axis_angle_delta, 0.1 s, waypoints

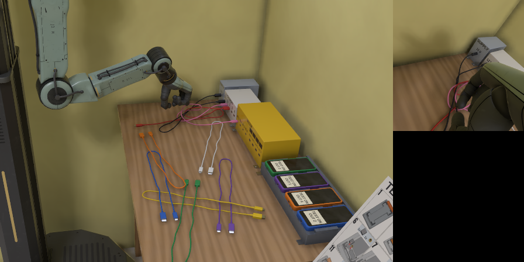R 441 162 68, -12 10 -99, 85 52 -5, 1, tips 22 42 129, 25 71 131, 8 52 89, -13 48 80. Base. Camera 158 -1333 830, 22 84 -49, 97 -22 5

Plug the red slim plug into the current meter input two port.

position: -3.1 -0.3 -0.4; rotation: -0.02 -0.04 1.00 22.1; gripper: 0.1; thumb: 0.0 0.0 0.0; index: 0.0 0.0 0.0; middle: 0.0 0.0 -0.1; ring: 0.0 0.0 0.0
base: 0.0 0.0 0.0
